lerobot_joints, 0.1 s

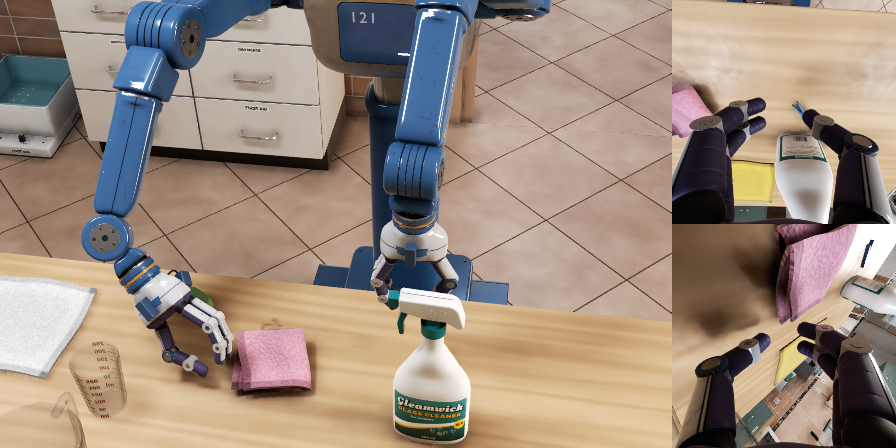R joints 106 13 59 63 -52 -148, 727 -181 55, 34 68 -65, -15 72 68, 29, tips 0 -24 145, 12 23 146, -12 23 146. L joints 130 -16 75 12 -53 -85, 624 110 126, 0 0 -100, 0 100 0, 40, tips 0 30 145, 12 -28 147, -12 -28 147. Torso joints 778. Camera 1586 227 1113, -73 -17 -66, -19 98 -5
{"right_j1.pos": 106.1, "right_j2.pos": 13.0, "right_j3.pos": 59.5, "right_j4.pos": 62.6, "right_j5.pos": -51.9, "right_j6.pos": -147.7, "right_grip.pos": 23, "right_thumb_x.pos": 0.0, "right_thumb_y.pos": -24.0, "right_thumb_z.pos": 145.4, "right_index_x.pos": 11.5, "right_index_y.pos": 22.6, "right_index_z.pos": 146.4, "right_middle_x.pos": -11.5, "right_middle_y.pos": 22.6, "right_middle_z.pos": 146.4, "left_j1.pos": 129.8, "left_j2.pos": -15.5, "left_j3.pos": 75.5, "left_j4.pos": 11.9, "left_j5.pos": -52.8, "left_j6.pos": -85.2, "left_grip.pos": 32, "left_thumb_x.pos": 0.0, "left_thumb_y.pos": 29.5, "left_thumb_z.pos": 145.3, "left_index_x.pos": 11.5, "left_index_y.pos": -27.9, "left_index_z.pos": 146.6, "left_middle_x.pos": -11.5, "left_middle_y.pos": -28.1, "left_middle_z.pos": 146.5, "t1.pos": 777.5}

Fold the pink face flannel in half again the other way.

{"right_j1.pos": 110.5, "right_j2.pos": 8.8, "right_j3.pos": 63.1, "right_j4.pos": 53.9, "right_j5.pos": -44.3, "right_j6.pos": -137.3, "right_grip.pos": 23, "right_thumb_x.pos": 0.0, "right_thumb_y.pos": -23.4, "right_thumb_z.pos": 145.3, "right_index_x.pos": 11.5, "right_index_y.pos": 22.7, "right_index_z.pos": 146.0, "right_middle_x.pos": -11.5, "right_middle_y.pos": 22.7, "right_middle_z.pos": 146.4, "left_j1.pos": 129.7, "left_j2.pos": -15.5, "left_j3.pos": 75.3, "left_j4.pos": 11.9, "left_j5.pos": -52.9, "left_j6.pos": -85.2, "left_grip.pos": 32, "left_thumb_x.pos": 0.0, "left_thumb_y.pos": 29.3, "left_thumb_z.pos": 145.3, "left_index_x.pos": 11.5, "left_index_y.pos": -27.7, "left_index_z.pos": 146.5, "left_middle_x.pos": -11.5, "left_middle_y.pos": -28.1, "left_middle_z.pos": 147.3, "t1.pos": 777.5}
